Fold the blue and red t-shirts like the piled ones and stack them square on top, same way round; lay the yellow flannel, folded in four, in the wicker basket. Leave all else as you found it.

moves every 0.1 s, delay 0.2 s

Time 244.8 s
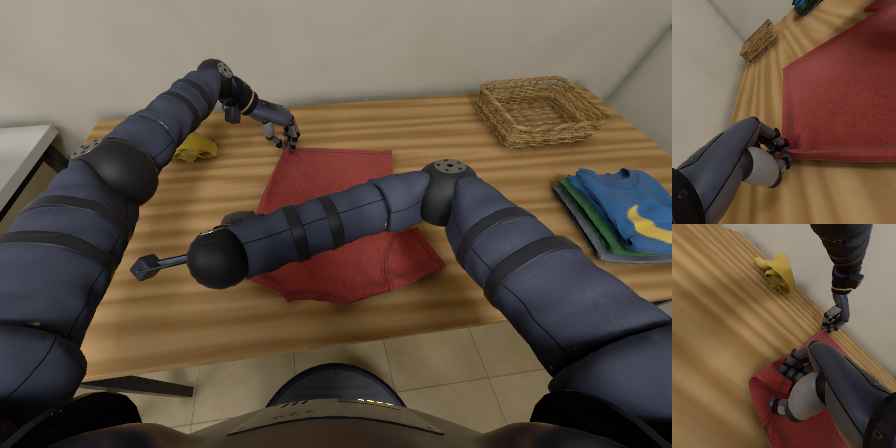C555 R459620315498600508478491597037t515521625i521573625m504573625r488574622l472576609e542575314 L468621395504600501404504471000t518451618i524441625m505444623r487444622l472442610e429567315 E500555

L499503500t503478487i496522491m500507497r500502500l500502499
L499503501500500501500t505478487
Li503524490l500501500
L499503500m501507497r500501500l500501500
Lt505477487
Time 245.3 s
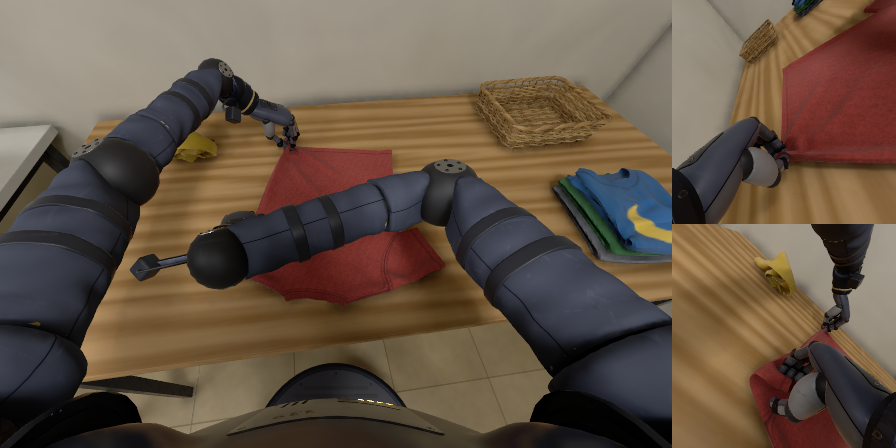C555 R459620315498600508478491597037t515521625i521573625m504573625r488574622l472576609e542575314 L468621395504600501404504471000t514450618i516440625m503447623r487447622l472445609e429567315 E500555

hold
Li502525490r500501500
Lt505477486
Lm501508496l500501500
Rt501506499i500497500m500499500r500493500l500493500 Li501526489
Rt502518496i500491498m500496499 Lt504476486m501508496r500501500
Rt503527492i500486497m500493499
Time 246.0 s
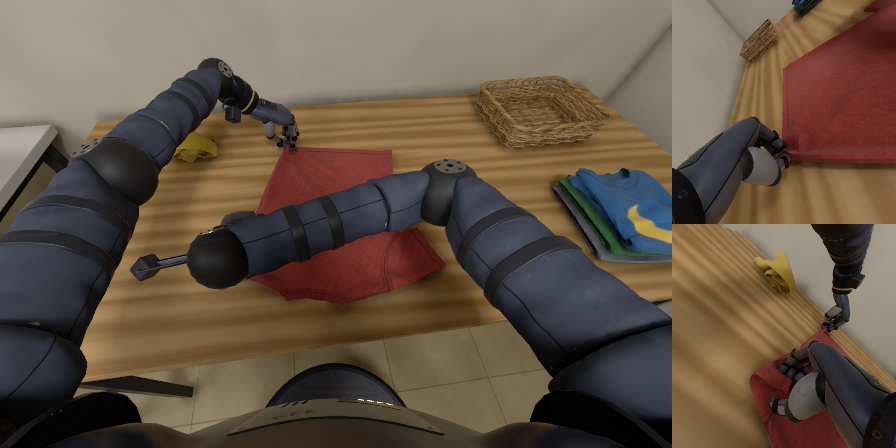C555 R459620315498600508478491597037t515521625i521573625m504573625r488574622l472576609e542575314 L468621395504600501404504471000t516450619i519440626m503446624r487448622l472446609e429567315 E500555

Rt502523493i500488497m500493499r500497500l501497500
Rt501516494i500490498m500493499r500497500l501497500 Lt503476485m501507496l500501500
Rt501510496i500492498m500494498r500495500l500496500 Li498527488
Rt501515493i499488496m500493498r500495500l500495500
Rt501513495r500496500l500496500 Lm501507497
